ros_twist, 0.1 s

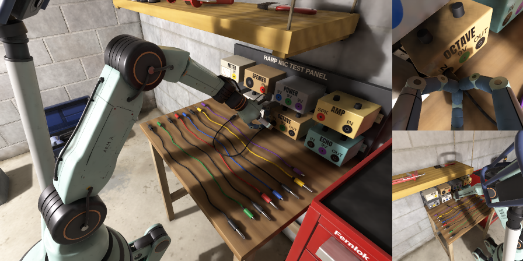R 677 14 35, 65 -36 -67, -76 -35 -55, 2, tips 0 -6 129, 8 5 133, -10 5 134. Base. Camera 96 -428 535, 40 70 -60, 84 -53 -6

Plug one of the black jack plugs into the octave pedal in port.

twist: {linear: {x: -0.032, y: 0.002, z: 0.000}, angular: {x: 0.00, y: 0.00, z: 0.00}}
gripper: {position: 0.000}
thumb: {thumb_x: 0.000, thumb_y: 0.000, thumb_z: 0.000}
index: {index_x: 0.000, index_y: 0.000, index_z: 0.000}
middle: {middle_x: 0.000, middle_y: 0.000, middle_z: 0.000}
cmd_vel: {linear: {x: 0.005, y: 0.000}, angular: {z: 0.00}}
